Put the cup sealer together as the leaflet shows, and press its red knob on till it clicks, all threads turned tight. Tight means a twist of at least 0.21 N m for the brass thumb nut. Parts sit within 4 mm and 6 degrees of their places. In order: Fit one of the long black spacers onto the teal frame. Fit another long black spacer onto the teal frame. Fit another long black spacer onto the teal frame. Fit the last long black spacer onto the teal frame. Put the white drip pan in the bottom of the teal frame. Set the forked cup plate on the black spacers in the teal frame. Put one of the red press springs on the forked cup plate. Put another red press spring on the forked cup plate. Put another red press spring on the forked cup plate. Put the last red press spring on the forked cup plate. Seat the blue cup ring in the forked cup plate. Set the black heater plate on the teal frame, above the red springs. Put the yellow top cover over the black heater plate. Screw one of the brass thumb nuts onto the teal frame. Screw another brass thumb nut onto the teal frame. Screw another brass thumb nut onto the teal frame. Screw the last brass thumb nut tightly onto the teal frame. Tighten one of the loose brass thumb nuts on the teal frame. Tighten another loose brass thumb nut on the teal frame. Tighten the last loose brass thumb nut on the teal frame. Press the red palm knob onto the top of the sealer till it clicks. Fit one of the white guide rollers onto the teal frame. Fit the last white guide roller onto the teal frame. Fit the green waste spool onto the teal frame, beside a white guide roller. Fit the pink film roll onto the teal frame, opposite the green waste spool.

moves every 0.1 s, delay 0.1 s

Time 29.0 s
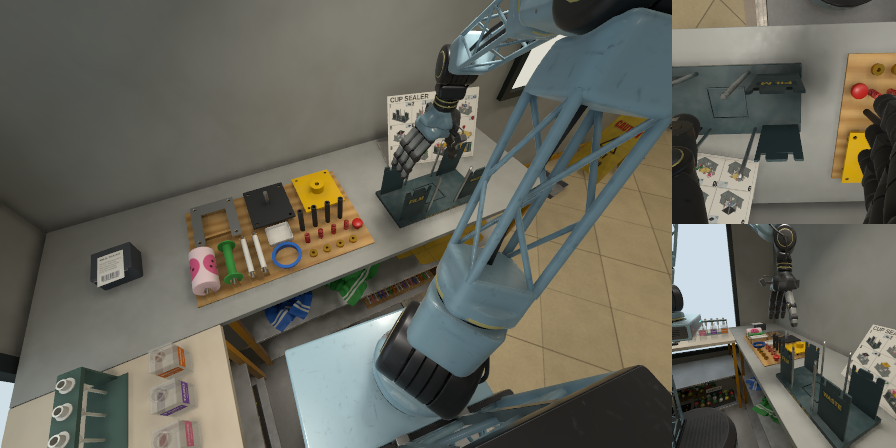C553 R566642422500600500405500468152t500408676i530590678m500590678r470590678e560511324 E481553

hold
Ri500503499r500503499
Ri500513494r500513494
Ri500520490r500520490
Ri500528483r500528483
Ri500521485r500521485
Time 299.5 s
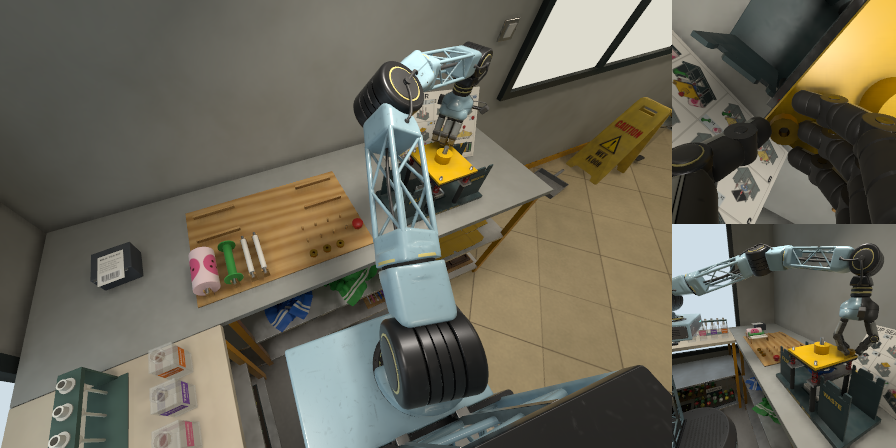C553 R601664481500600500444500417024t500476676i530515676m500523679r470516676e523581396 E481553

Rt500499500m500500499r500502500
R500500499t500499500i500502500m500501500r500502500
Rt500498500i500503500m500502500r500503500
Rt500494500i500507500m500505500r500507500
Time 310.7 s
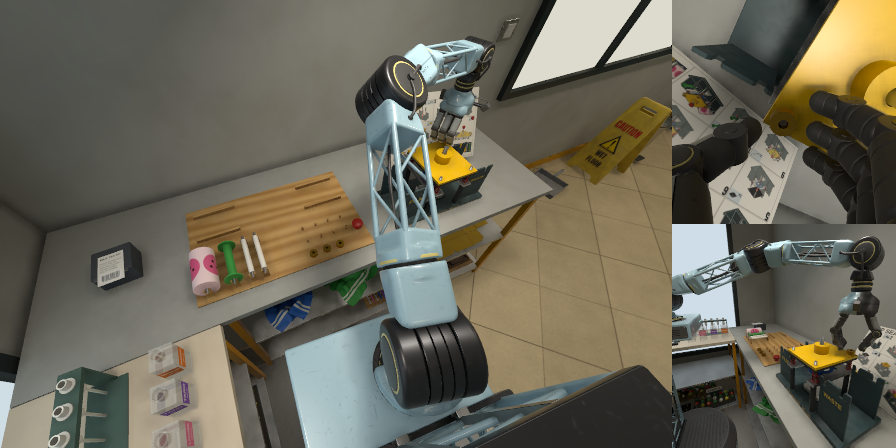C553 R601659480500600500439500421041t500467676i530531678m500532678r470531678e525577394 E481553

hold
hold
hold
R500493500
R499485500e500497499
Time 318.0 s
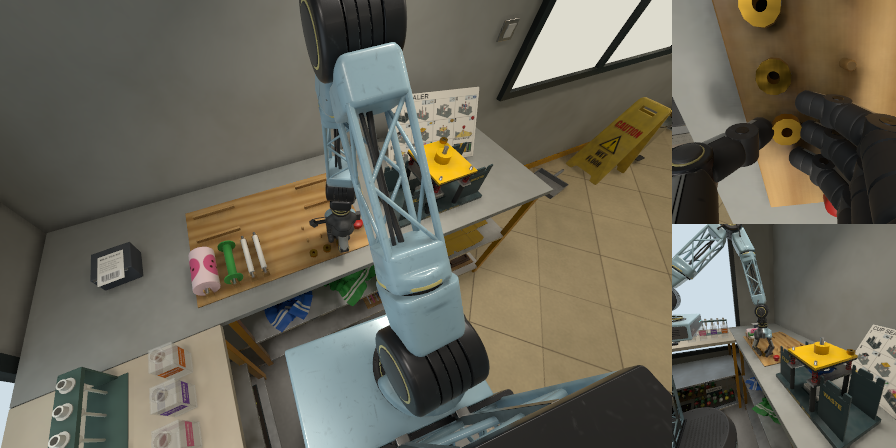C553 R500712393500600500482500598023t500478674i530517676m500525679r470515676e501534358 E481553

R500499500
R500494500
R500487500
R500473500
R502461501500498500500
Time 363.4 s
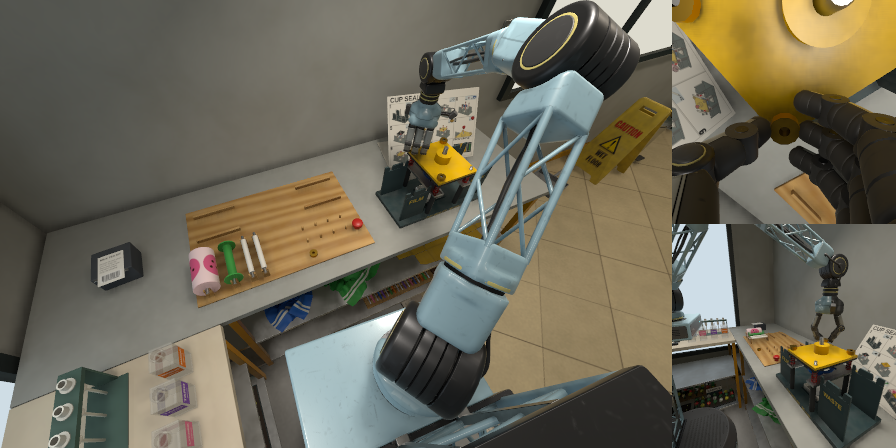C553 R571664467500600500463500407023t500476676i530517677m500523679r470517677e583546363 E481553

R501500499500545500500t500508498
R500500499500549500500i500499500m500492498r500499500
R500500499500550499500
R500500499500550499500
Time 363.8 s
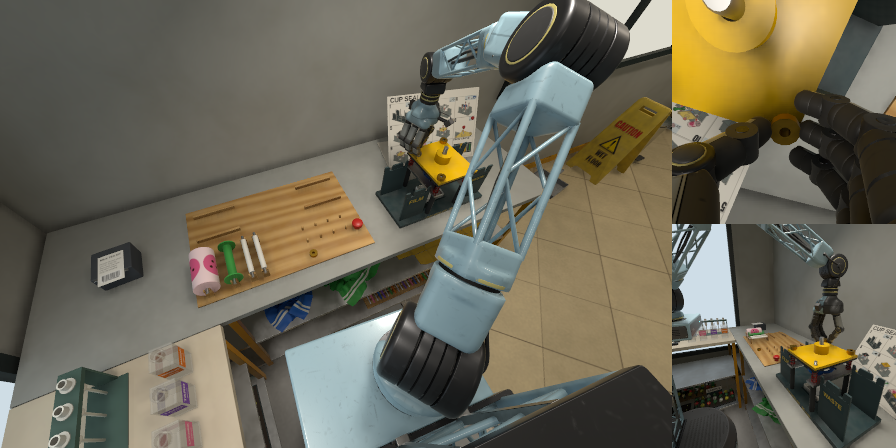C553 R571664467500600500414500449023t500477676i530517677m500523679r470517677e575543364 E481553

R500500499500550500500t500506498i500501500m500493498r500501500
R500500499500550500500t500504498
R500500500500549500500i500502500m500494498r500502500
R500500500500549499500t500503499
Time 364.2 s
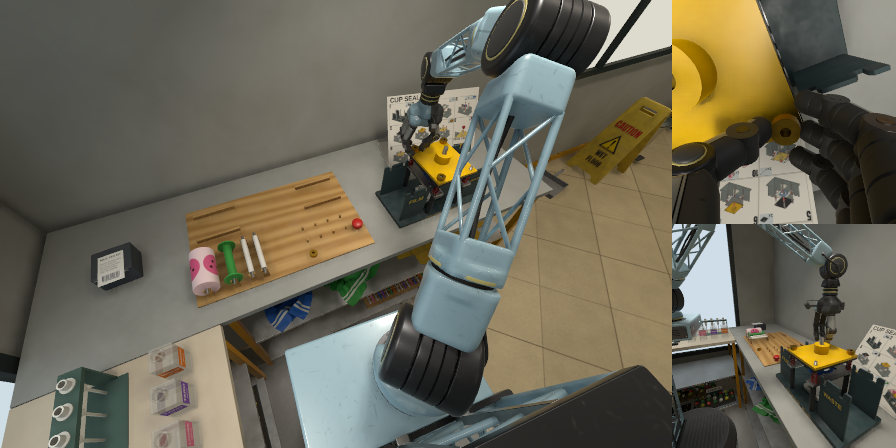C553 R571664467500600500402500518023t500477676i530518677m500524679r470517677e567541365 E481553

R500500500500549499500t500505499m500493498
R500500500500549499500t500508498i500498500m500491498r500498500
R500500500500549500500t500512496i500496499m500489497r500496499
R500500500500550500500
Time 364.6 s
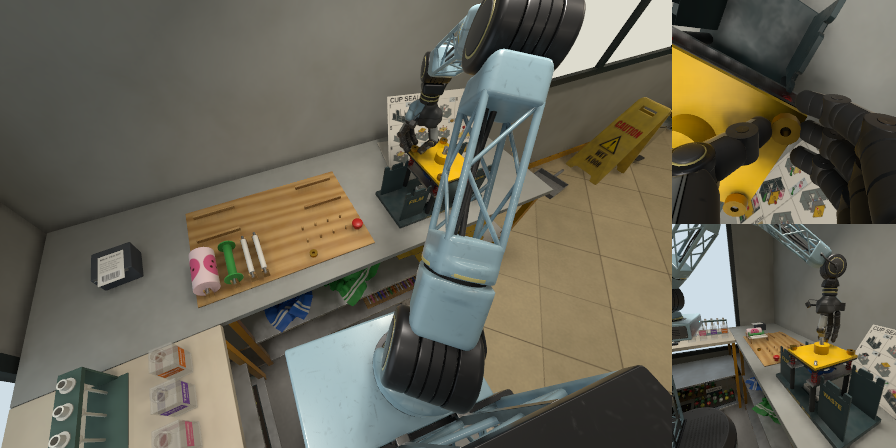C553 R571664467500600500437500577023t500478676i530517677m500524679r470516677e559539367 E481553

R500500500500550500500t500509497i500499499m500491497r500499499
R500500501500549499500t500506498i500502501m500492498r500502501
R501500501500549499500t500504499i500503501m500493498r500503501
R501500501500549499500t500503499e484501504
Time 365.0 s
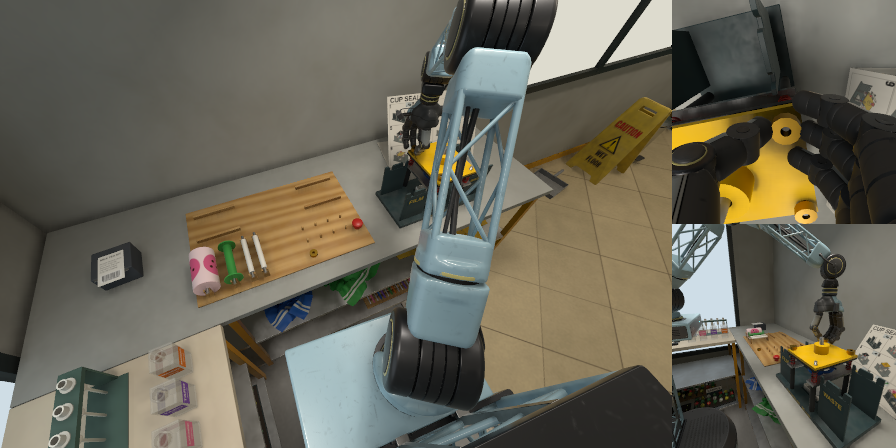C553 R571664467500600500502500600023t500477676i530517677m500524679r470516677e551539368 E481553

R501500500500549500500i500502500m500494498
R501500500500549500500r500501500
R500500500500550499500t500506498m500494498
R500500500500550499500t500508497i500499500m500493498r500499500
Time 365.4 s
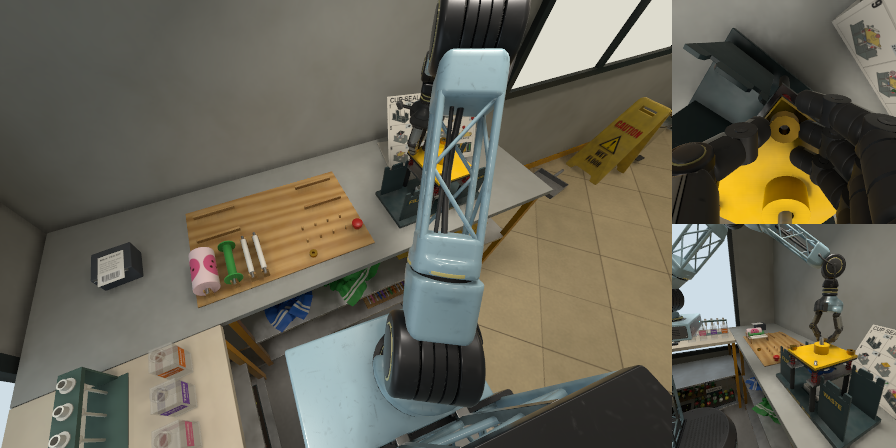C553 R571664467500600500567500575024t500476677i530519677m500523678r470518677e544540370 E481553

R500500500500549499500t500511496i500497499m500492497r500498499
R501500500500549500500t500512496m500491497r500497499
R501499501500549500500
R502499501500550499500
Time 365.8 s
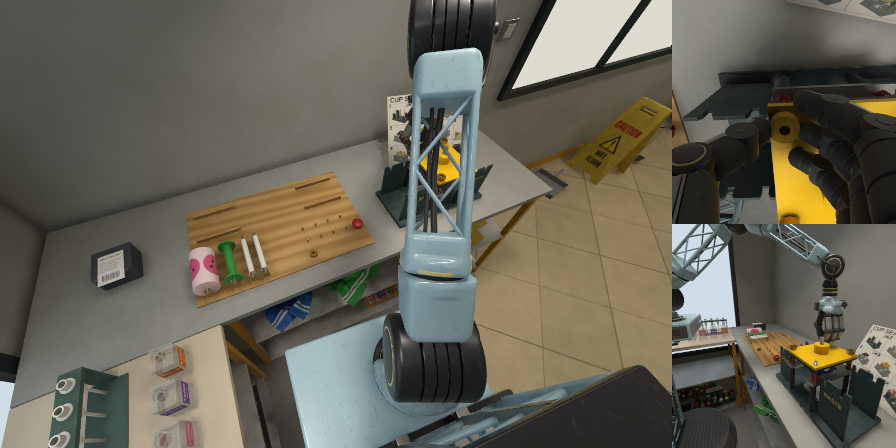C553 R570664467499600500599501514023t500477676i530516676m500523678r470516676e536541372 E481553

R502499500500550499500i500499500
R502499500500549499500t500511496
R503499500500549499500
R503499500500549499500t500510497
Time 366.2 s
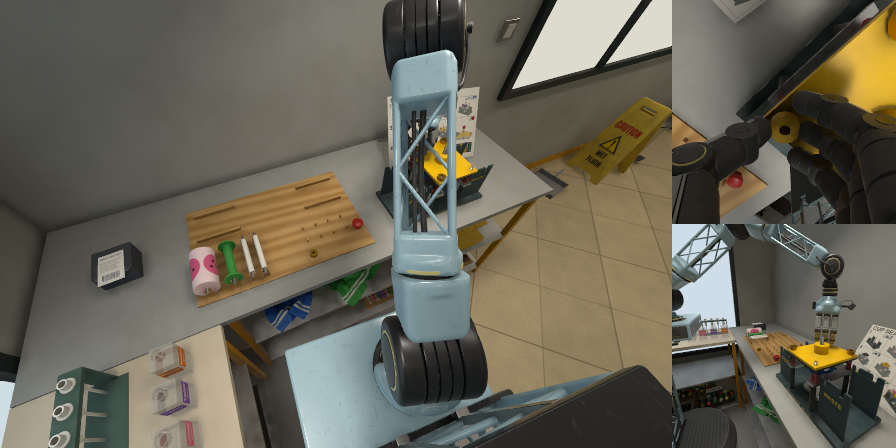C553 R570664467499600500584500446023t500477676i530516676m500523678r470515676e528544373 E481553

R503499500500550499500t500509497i500501500m500492498r500501500
R503499499500550499500
R503499499500549499500
R503499499500548499500
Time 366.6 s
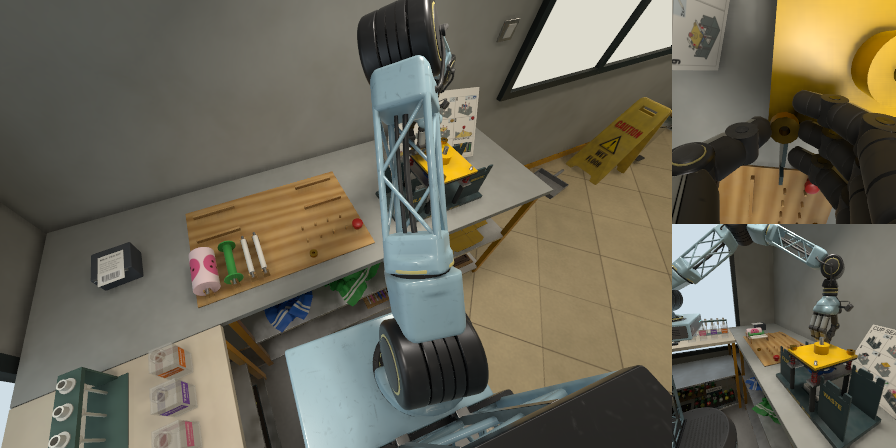C553 R570664468500600500529500404023t500477676i530516676m500523679r470516676e520547375 E481553

R503499499500548499500
R503499498500545499500
R502499498500537499500
R502500498500528500500t500505498m500495498
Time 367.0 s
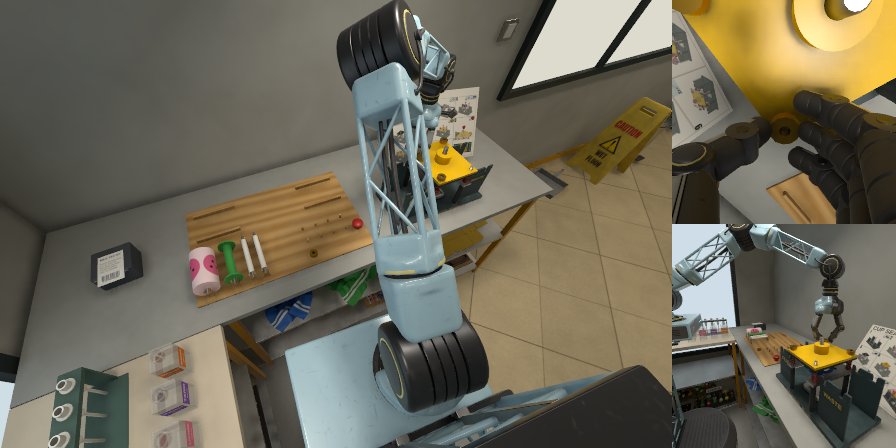C553 R570664468500600500468500405023t500477676i530517677m500523679r470516676e514551377 E481553

R502500498500521500500t500501500m500499500e490508504
R502500498500514500500t500499500m500501500e486511504
R501500498i500501500r500501500
Rt500499500i500502500m500501500r500502500
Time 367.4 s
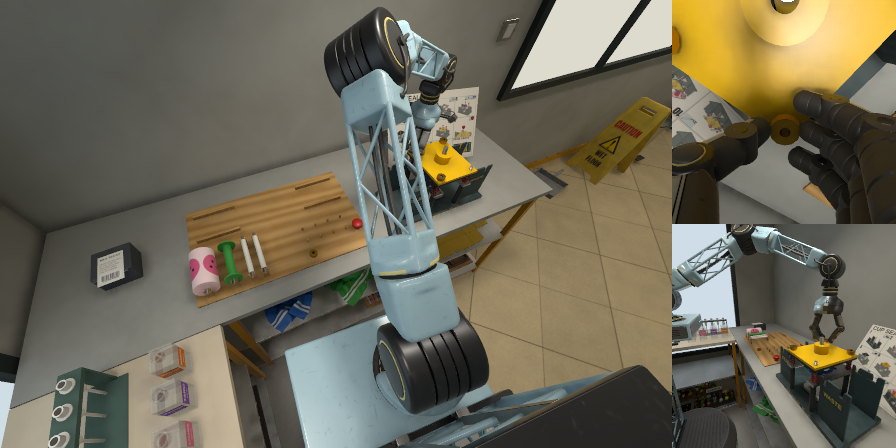C553 R571663467500600500448500415026t500475677i530517677m500524679r470516676e509554379 E481553

Rt500499500i500503500r500503500
Rt500496499i500505500m500504499r500505500
Rt500493499i500509501m500506499r500509501
Rt500493499i500508501m500504499r500509501
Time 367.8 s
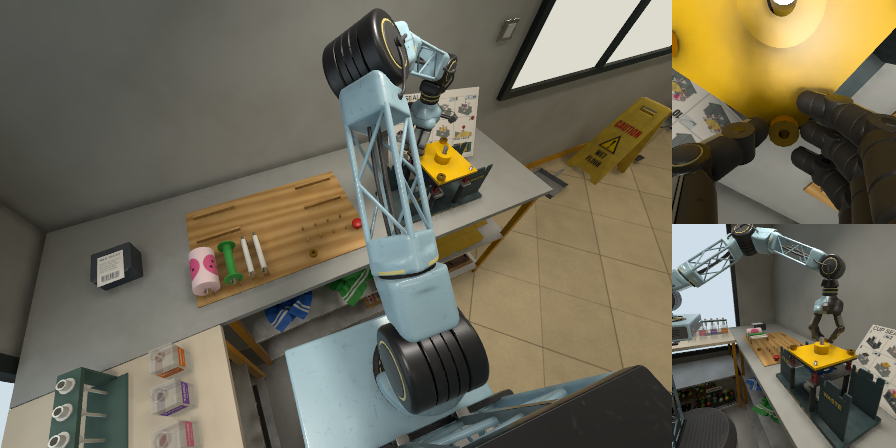C553 R571663467500600500448500414033t500471676i530522677m500528678r470522677e509554379 E481553

Rt500497500i500506501r500507501
R500500500500495500500i500504501
R500500500500484500500
R500500500500472500500
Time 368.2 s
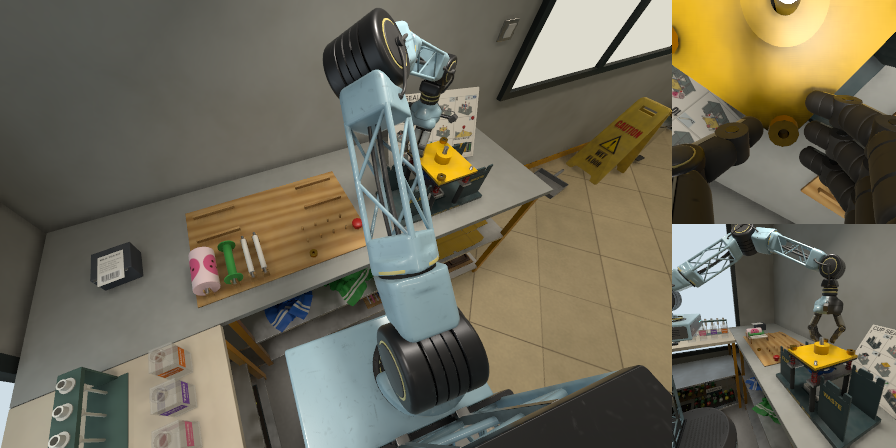C553 R571664467500600500457500410038t500468676i530528678m500529678r470528678e510553378 E481553

R500500500500462500500
R500500500500455500500
R500499500500453500500
R500499499499453501500
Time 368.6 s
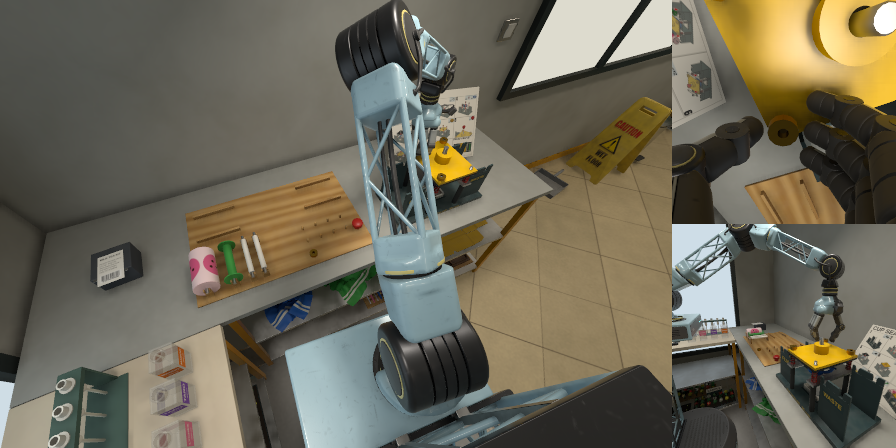C553 R571663467500600500515500401038t500468676i530529678m500530678r470528678e516549376 E481553

R500500500499452501500
R500500500500451501500
R500500500500451500500
R500499500500451500500
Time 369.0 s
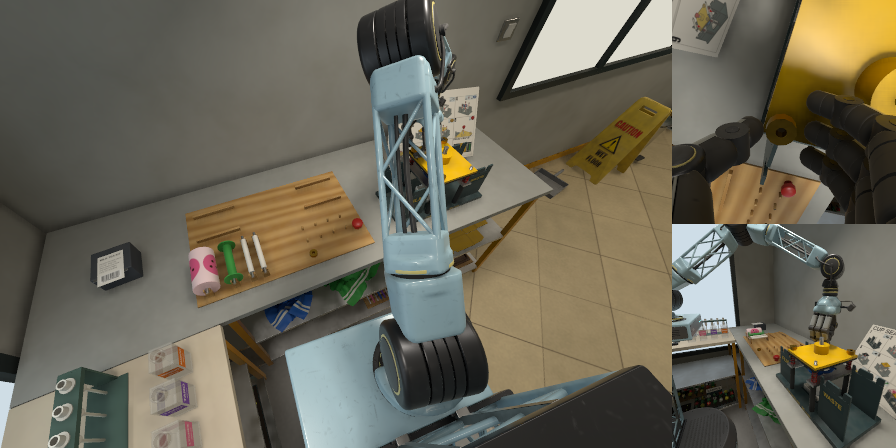C553 R571663467500600500575500434038t500468676i530529678m500530678r470528678e524545374 E481553

R500500500500451501500
R500500500500451501500
R500499500500451501500
R499499500500451501500
